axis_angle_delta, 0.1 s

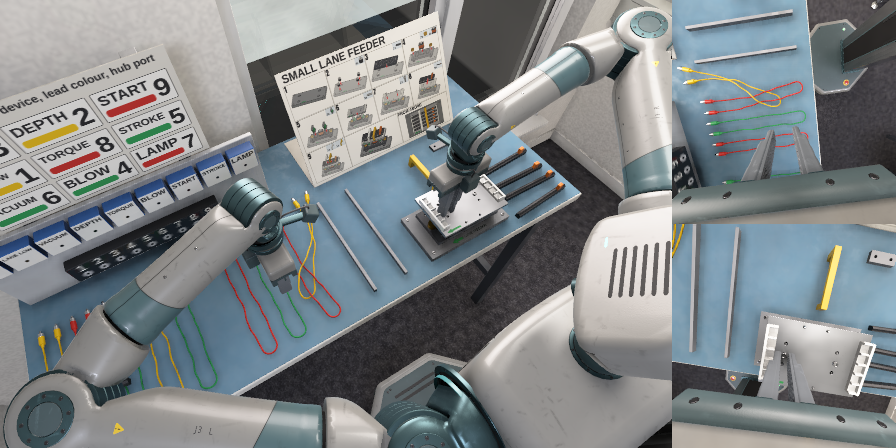R 443 -152 969, 0 0 -100, 3 -100 0, 12. L 450 277 1039, 0 0 -100, -100 0 0, 32. Base. Camera 96 315 1775, 47 -23 -85, -50 -87 -4

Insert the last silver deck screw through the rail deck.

right position: 0.0 0.0 0.0; rotation: -0.02 -0.01 -1.00 1.8; gripper: 2.3
left position: 0.0 0.0 0.0
base: 0.0 0.0 0.0
